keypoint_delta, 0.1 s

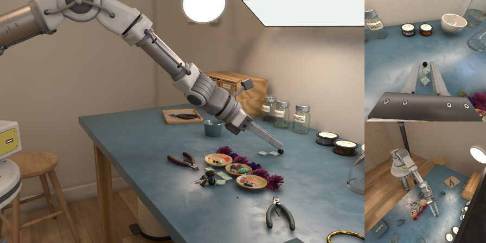R 242 295 840, 82 57 2, 2 0 -100, 26. Camera 329, 0 27 96, 100 1 0

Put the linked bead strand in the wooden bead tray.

R509513498499500504501500504
